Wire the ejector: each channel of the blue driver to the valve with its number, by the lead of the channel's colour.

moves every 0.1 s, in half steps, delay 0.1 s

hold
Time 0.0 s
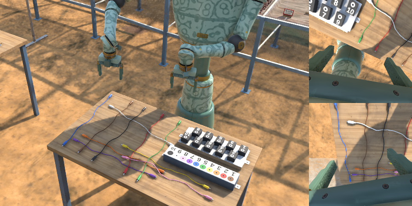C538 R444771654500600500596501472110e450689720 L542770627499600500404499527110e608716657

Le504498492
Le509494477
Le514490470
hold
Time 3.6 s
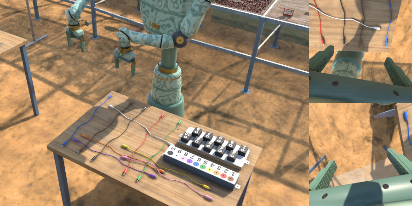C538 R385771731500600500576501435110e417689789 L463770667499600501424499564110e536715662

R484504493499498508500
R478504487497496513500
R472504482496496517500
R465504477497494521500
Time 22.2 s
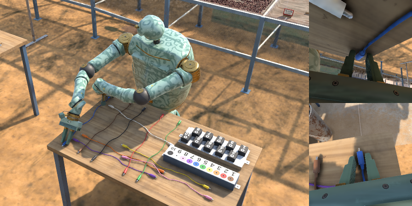C538 R387838591472577442410500543021e405789695 L437837701516576562403500526024e488784628

R501500502500500500479 L501502502500500500476
R501500502
hold
hold
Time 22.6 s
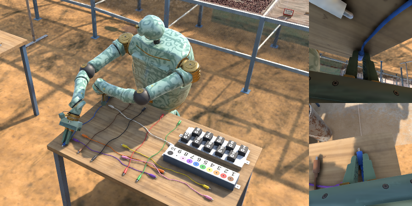C538 R387838591472577442410500543011e405790695 L437837701516576563403499526012e488784628

hold
R500502500
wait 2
R501498502 L500498500
R500492503 L500492500
R502476506502500499500 L502478493498502501500
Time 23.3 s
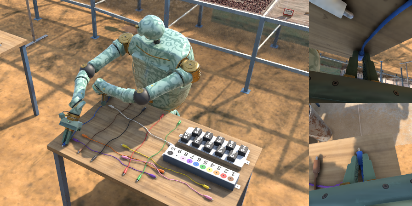C538 R387838591472577442410500543011e405790695 L437837701516576562403500526011e488784628

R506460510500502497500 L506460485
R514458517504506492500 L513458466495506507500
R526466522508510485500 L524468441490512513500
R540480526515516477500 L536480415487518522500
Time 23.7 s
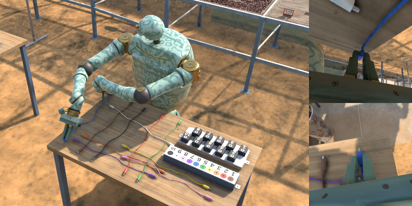C538 R388831593474578443411502545011e403786697 L438830697516578560404498528011e490780624

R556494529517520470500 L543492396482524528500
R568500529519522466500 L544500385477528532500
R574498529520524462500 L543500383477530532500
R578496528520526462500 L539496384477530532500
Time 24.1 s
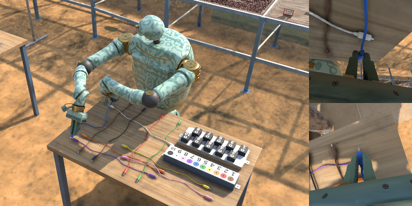C538 R399829599484588456420514558011e402783695 L446828675507588548412483544012e502774608

R583494527520526462500 L536494381477530535500
R584492526520524462500 L536494381475530536500
R589492525522526461500 L535494382475530536500
R590490524522526461500 L533490381474530535500
